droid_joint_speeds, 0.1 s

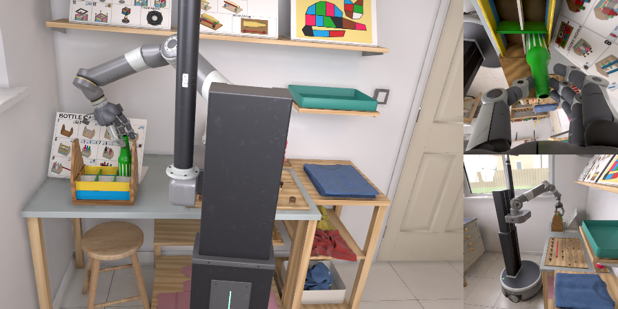R joints -36 62 42 69 -89 106 45, 469 470 240, 17 -42 -89, 98 12 13, 24, tips 0 -23 175, 30 32 178, 0 25 179, -30 32 178. Torso joints 844. Base. Camera -971 51 814, 92 -2 -38, 1 -100 9

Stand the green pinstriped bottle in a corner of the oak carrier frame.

[0.00, 0.01, 0.00, 0.00, 0.00, -0.01, 0.01, 0.94, 0.000, 0.000, 0.000, 0.000, 0.000, 0.000, 0.000, 0.000, 0.000, 0.000, 0.000, 0.000, 0.000, 0.000, 0.000, 0.00]
